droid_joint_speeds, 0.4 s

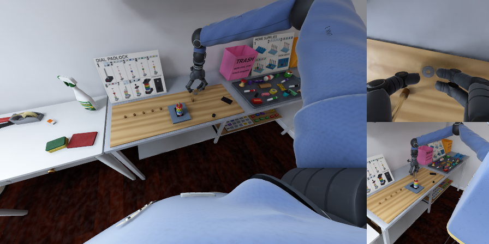R joints 107 34 -125 89 -65 15 -139, 855 -274 38, 0 1 -100, 22 -98 -1, 32, tips 0 -28 159, 15 27 161, -15 27 160. Torso joints 630. Base. Camera 131 -22 638, 59 -13 -79, -21 -98 0

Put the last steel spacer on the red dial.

[-0.07, -0.01, -0.01, -0.02, 0.05, -0.04, 0.00, 0.79, 0.000, 0.000, 0.000, 0.000, 0.000, 0.000, 0.000, 0.000, 0.000, 0.000, 0.000, 0.000, 0.000]
